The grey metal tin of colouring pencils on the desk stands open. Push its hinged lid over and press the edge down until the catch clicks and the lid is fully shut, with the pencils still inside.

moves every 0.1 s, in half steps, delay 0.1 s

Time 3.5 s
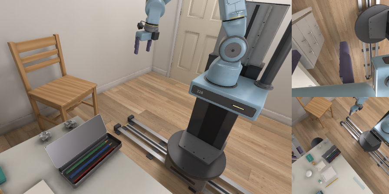C532 R504559452491599507569501573072e565450452

hold
R497500493500498502500
R490500486498494502500
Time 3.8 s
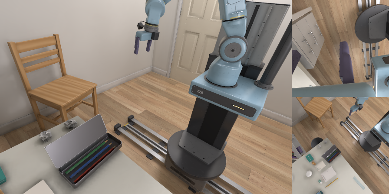C532 R504559452490599507569502573072e565450452

R479502470495486505500
R468504451490478508500
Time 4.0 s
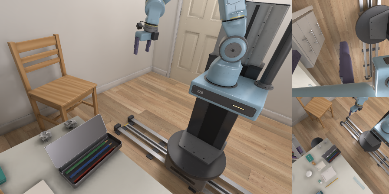C532 R502559450489599506566503575072e565450452

R456506429488470512500
R445508414487462516460
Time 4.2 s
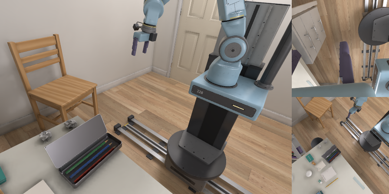C532 R499560444485599500559509581072e563451452

R442510408488458520460
R440510405490458522460
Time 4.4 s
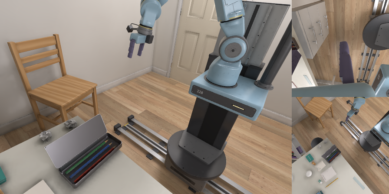C532 R492561434479598493545516588072e559452453

R440510405490460522500
R439514403492460523500
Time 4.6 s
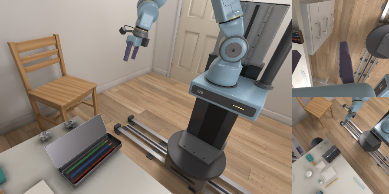C532 R486562423473595486529522593072e554455452

R438516405494460523500
R440516405496462524460
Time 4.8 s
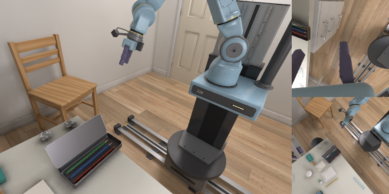C532 R479564413468592479513526596058e548458452

R440516405498462524460
R440518405500462524462
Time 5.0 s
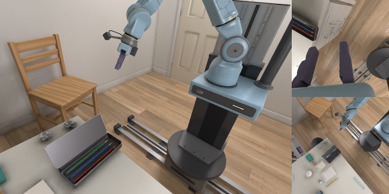C532 R472565403463589473497528596031e542462449

R442520408501464527500
R442520410503466527500
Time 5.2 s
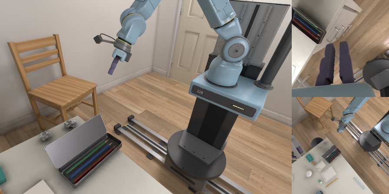C532 R466567392460586467480527594002e536467445

R444520408503466525500
R442524410505466525500
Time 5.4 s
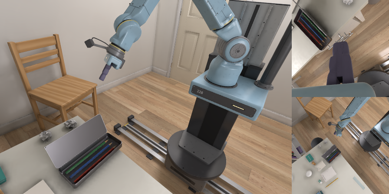C532 R460569382456582463466523591000e531471439

R441526412508468524500
R444526410510468524500
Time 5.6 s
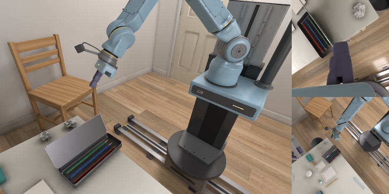C532 R453572372454579459453517586000e526477433

R450524421510472522500
R458522433509478518500
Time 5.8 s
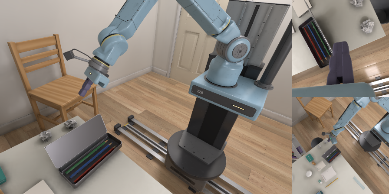C532 R447575362452576457442510581000e521484427

R468518451508484512500
R479510470505490507500e481532492
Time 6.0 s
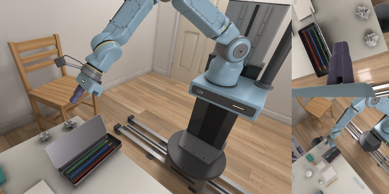C532 R443577356451575455436503576000e518490423

R488504486503494505500e490518498
R494502497e496508499
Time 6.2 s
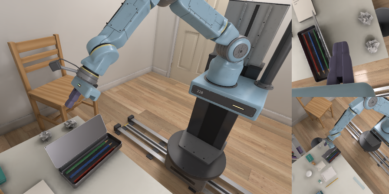C532 R441578353451575455433501574000e516493422

hold
hold
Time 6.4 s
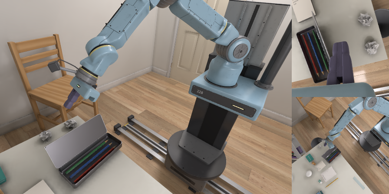C532 R441578353451575455433500574000e515494421

R500502500
R498510498
R499522496
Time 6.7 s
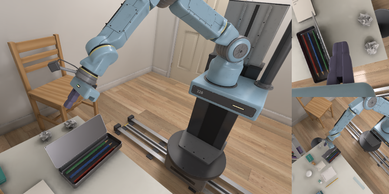C532 R441578353451575455433500574000e515494421

R498542491
R498558489
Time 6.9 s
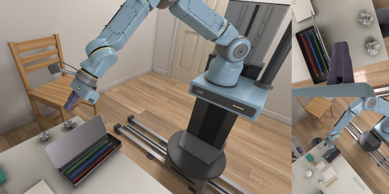C532 R441581352451575455433500574000e515496420

R500564488
R507560485
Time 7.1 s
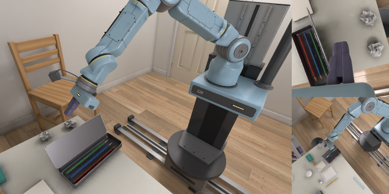C532 R441589351451575455433500574000e514501414

R514544482
R520528481
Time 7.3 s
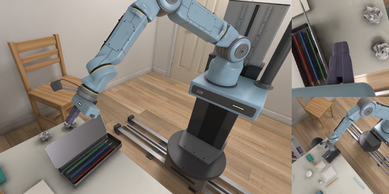C532 R441594350451575455433500574000e514502412

R521506484
R521492486
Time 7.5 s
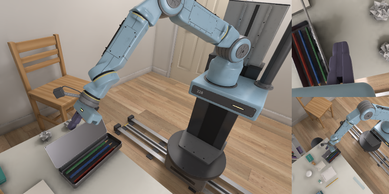C532 R443597347451575455433500574000e515503406

R521486486
R523486484
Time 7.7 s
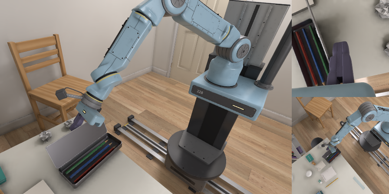C532 R445596346451575455433500574000e517501403

R523488484
R526490480
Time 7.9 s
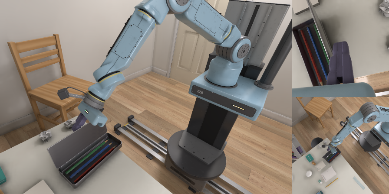C532 R448595344451575455433500574000e520499400

R531496477
R535498474
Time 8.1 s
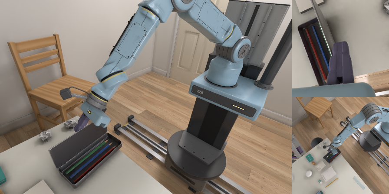C532 R451594342451575455433500574000e522497397

R540508473
R542518469
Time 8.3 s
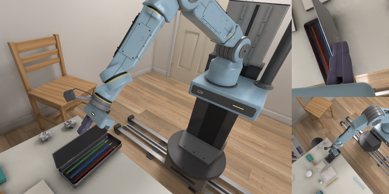C532 R455594339451575455433500574000e526495393

R540528471
R535534474
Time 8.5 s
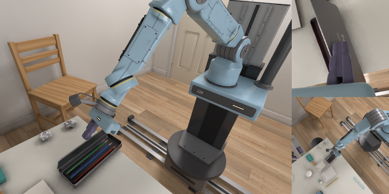C532 R459595336451575455433500574000e530495386

R530542479
R526542480
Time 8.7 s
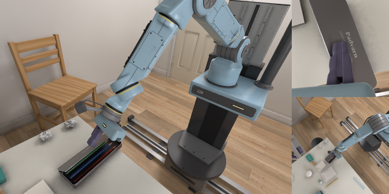C532 R463599333451575455433500574000e533497381

R519538485
R512528492
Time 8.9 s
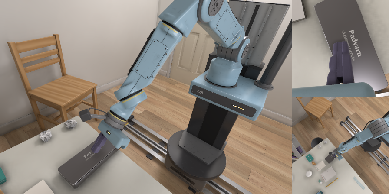C532 R466604331451575455433500574000e535501376

R507524497
R502522500
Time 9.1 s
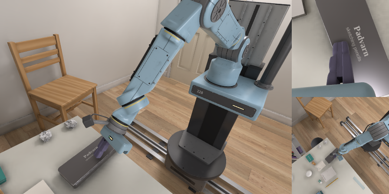C532 R468607330451575455433500574000e536503373

R500520500
R500522500
